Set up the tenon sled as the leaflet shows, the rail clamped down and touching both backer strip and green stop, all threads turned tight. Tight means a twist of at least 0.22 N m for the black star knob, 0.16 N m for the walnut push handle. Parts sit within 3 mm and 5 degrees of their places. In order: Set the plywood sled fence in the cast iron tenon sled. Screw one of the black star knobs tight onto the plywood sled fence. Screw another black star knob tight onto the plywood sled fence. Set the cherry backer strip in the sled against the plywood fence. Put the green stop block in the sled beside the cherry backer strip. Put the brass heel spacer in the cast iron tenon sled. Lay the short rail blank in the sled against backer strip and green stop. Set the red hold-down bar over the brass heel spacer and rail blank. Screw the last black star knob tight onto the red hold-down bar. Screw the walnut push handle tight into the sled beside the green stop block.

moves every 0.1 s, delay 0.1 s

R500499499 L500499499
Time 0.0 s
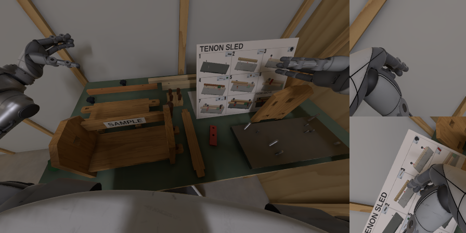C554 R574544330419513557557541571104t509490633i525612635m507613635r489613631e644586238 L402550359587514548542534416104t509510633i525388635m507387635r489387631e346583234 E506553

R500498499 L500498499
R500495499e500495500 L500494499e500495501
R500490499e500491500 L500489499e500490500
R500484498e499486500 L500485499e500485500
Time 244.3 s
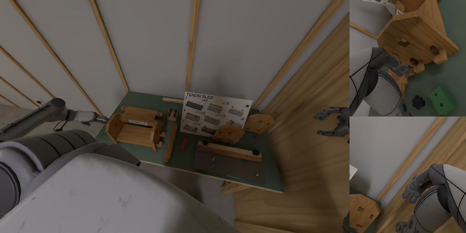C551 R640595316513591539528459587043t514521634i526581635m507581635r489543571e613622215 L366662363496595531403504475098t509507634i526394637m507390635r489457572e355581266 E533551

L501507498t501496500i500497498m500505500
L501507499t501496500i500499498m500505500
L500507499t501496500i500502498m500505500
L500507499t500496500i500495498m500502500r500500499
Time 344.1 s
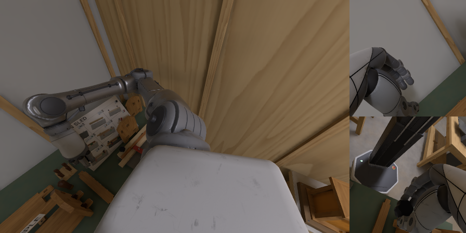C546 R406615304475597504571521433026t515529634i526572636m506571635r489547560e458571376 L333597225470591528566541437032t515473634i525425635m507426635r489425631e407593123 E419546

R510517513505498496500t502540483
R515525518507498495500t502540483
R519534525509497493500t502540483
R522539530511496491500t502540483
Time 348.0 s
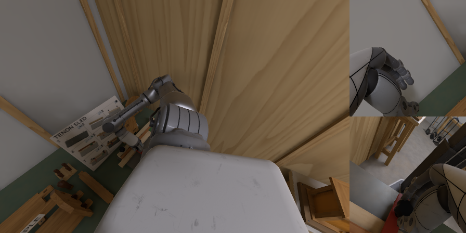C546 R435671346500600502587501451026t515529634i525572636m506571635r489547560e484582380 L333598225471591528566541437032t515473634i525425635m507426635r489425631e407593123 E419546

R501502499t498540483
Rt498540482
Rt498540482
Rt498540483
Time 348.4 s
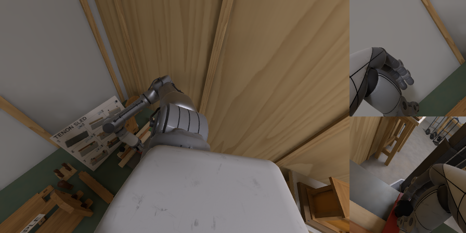C546 R435671346500600502587501451026t515529634i525572635m506570635r489547560e483582380 L333598225470591528566541437032t515473634i525425635m507426635r489425631e407593123 E419546

Rt498540483
R500501499500508500500t498540483
R500501499500520500500t498540483
R501501499501533501500t498540483
R501501500501546501500t498540483m500482493
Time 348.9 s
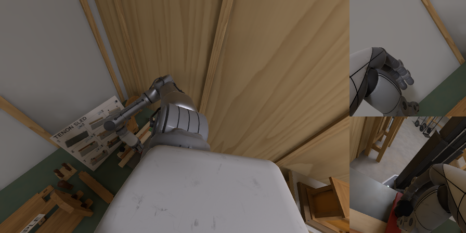C546 R435671346501600503571501430026t515529634i526572635m506570635r489547560e488581381 L333598225471591528566541437032t515473634i525425635m507426635r489425631e407593123 E419546

R501501500500553500500t498541483i497477492
R502501500500555500500t497541483m500483493e533482506
R502501500500555501500t497541483
R503501500500555501500t497541482
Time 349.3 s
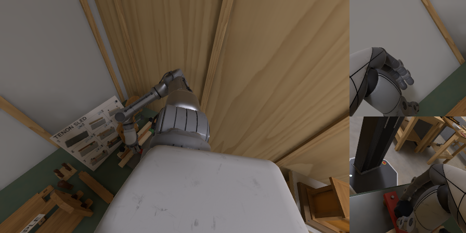C546 R435671346502600502501502400026t515528634i526571635m507570635r489547560e501573384 L333598225471591528566541437032t515473634i525425635m507426635r489425631e407593123 E419546

R503501500500551501500t497541482
R504501500500544500500t497541482
R504501500500539500500t497541482
R504501499500535500500t497541482e528502496
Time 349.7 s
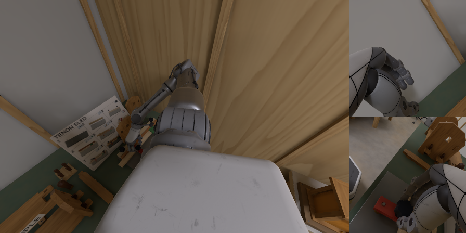C546 R435671347503600501444502417026t515529634i526571635m507570635r489547560e510566384 L333598225471591528566541437032t515473634i525425635m507426635r489425631e406593123 E419546

R504501497500534501500t497541483e547530487
R504501496500534501500t497541482e558554476
R504501496500538501500t505543482m499481492e566574460
R504501496500547500500t505543481
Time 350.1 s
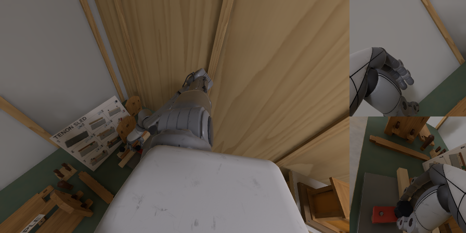C546 R435671346503600499411502454026t515528634i526571635m507570635r489547560e526574379 L333597225471591528566541437032t515473634i525425635m507426635r489425631e407593123 E419546

R504500496501554500500t505543481
R504500496501556500500t505542481
R503500496501556500500t505542482
R503500495501556499500t505542482
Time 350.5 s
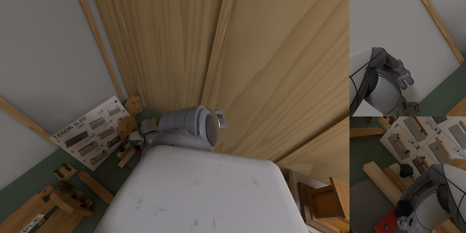C546 R435671347500600497408501538026t515529634i526572636m506571635r489547560e547620341 L333597225471591528566541437032t515473634i525425635m507426635r489425631e406593123 E419546

R502500495500556499500t505541482
R501500495500556499500t505541482e454551429
R501500495500550499500t505540483e449538442
R500500495500541499500t505540483e453527456
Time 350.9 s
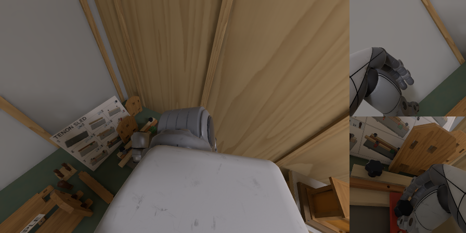C546 R436672346498600498462501592026t515529634i526572636m506571635r489547560e532642311 L333598225471591528566541437032t515473634i525425635m507426635r489425631e406593123 E419546

R500500495500531499500t505540483e462517474
R500500495500523499500t505540483e473508492
R500500496499515499500t505539483e482503502
R500500496499507499500t505539483e490502503
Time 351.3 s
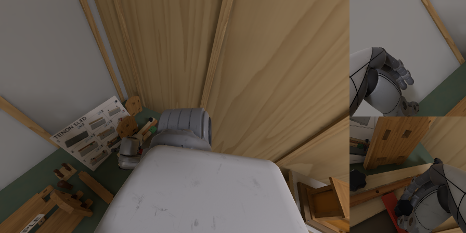C546 R436672346498600499497501600026t515530634i527573636m506571635r489547560e521646305 L333598225470591528566541437032t515473634i525425635m507426635r489425631e406593123 E419546

Rt505539483
Rt505539483
Rt505539483
Rt502523493i498486496m500488495
Rt500502500i500499500m500499500
Rt500499500i500501500m500501500
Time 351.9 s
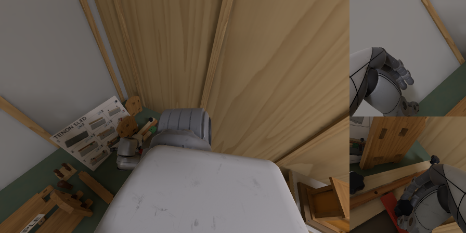C546 R436671346498600499499501600027t515530634i527573636m506572635r489547560e520646306 L333597225470591528566541437032t515473634i525425635m507426635r489425631e406593123 E419546

R500500497
Rt500499500i499499500
Rt500498500i499499500m500499500
Rt499496499i500502499m500502499
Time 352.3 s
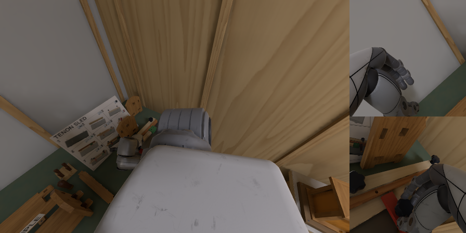C546 R436671346498600499498501600032t515528634i527577636m506575636r489547560e520646306 L333597225471591528566541437032t515473634i525425635m507426635r489425631e406593124 E419546

Rt499493500i499505499m500506499r500498505
Rt499493500i499507499m501508499r501497507
Rm501507499r501497507
Ri499500500m501501500r500499506
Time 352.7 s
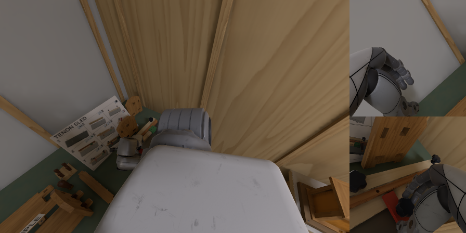C546 R436672345498600498498502600046t514521634i526583635m507583635r489544567e520646306 L333598226471591528566541437032t515473634i525425635m507426635r489425631e406593124 E419546

Ri500497500m500498500r500500504
R501499500500495500500m500497501
R501499501501483500500
R501500502501469500500r500500501
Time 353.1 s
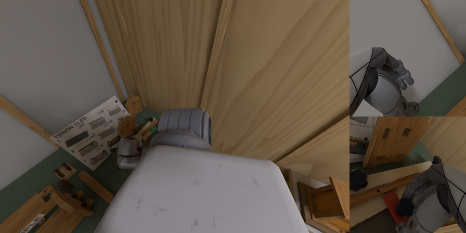C546 R436671345499600498492501600044t514520634i526581635m507581635r489544571e521646307 L333598226471591528566541437032t515473634i525425635m507426635r489425631e406593124 E419546

R502499502501457501500t500501500e547472547
R502499502500448501500
R502499502500445500500
R501499501500445501500e533439572
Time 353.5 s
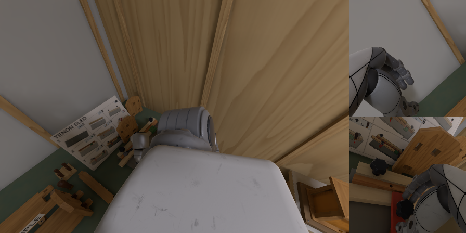C546 R435672346501600500433500574044t514521634i526581635m507581636r489544571e538635324 L333597225470591528566541437032t515473634i525425635m507426635r489425631e406593124 E419546

R501498501499445501500
R501498501499445501500
R500498500498445501500
R500498499498449501500
